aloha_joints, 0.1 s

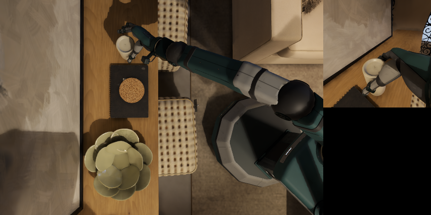R joints -15 62 64 -1 58, 839 240 818, 32 61 -72, 88 -47 0, 96, tips 15 -10 124, 21 103 125, 4 103 125. Torso joints 521. Camera 584 340 1762, 0 -3 -100, -71 -70 2
[-0.254, 1.083, 1.115, -0.011, 1.013, 1.00, 0.015, -0.010, 0.124, 0.021, 0.103, 0.125, 0.004, 0.103, 0.125, 0.521]

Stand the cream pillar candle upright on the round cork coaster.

[-0.254, 1.084, 1.113, -0.011, 1.013, 0.94, 0.015, -0.003, 0.124, 0.021, 0.097, 0.125, 0.004, 0.096, 0.125, 0.521]
